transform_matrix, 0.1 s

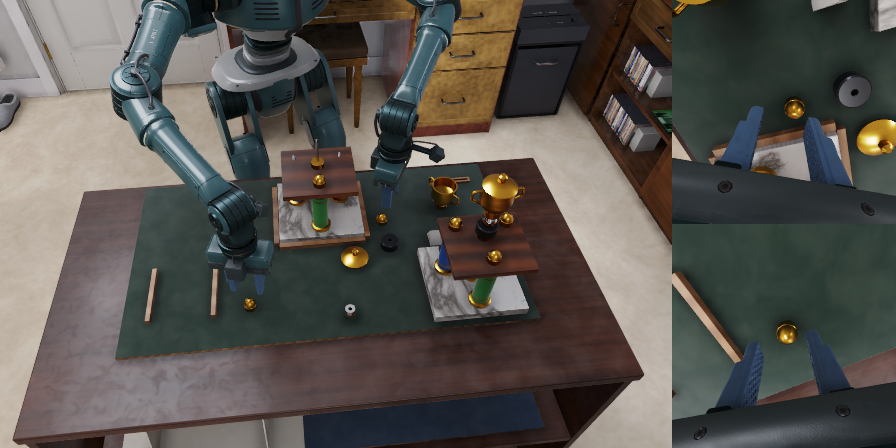R 592 -356 74, 0 -2 -100, 63 78 -1, 41. L 542 8 88, -1 0 -100, 60 -80 -1, 39. Base. Camera 1184 -499 925, -57 33 -76, 51 86 -1
right matrix: -0.779 0.627 -0.001 0.592 0.627 0.779 -0.015 -0.356 -0.009 -0.013 -1.000 0.074; gripper: 0.041
left matrix: 0.798 0.602 -0.009 0.542 0.602 -0.798 0.003 0.008 -0.005 -0.007 -1.000 0.088; gripper: 0.039
base: 0.000 0.000 0.000

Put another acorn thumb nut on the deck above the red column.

right matrix: -0.778 0.628 0.001 0.592 0.628 0.778 -0.017 -0.355 -0.011 -0.012 -1.000 0.074
left matrix: 0.673 0.740 -0.004 0.541 0.740 -0.673 0.000 -0.006 -0.002 -0.003 -1.000 0.076
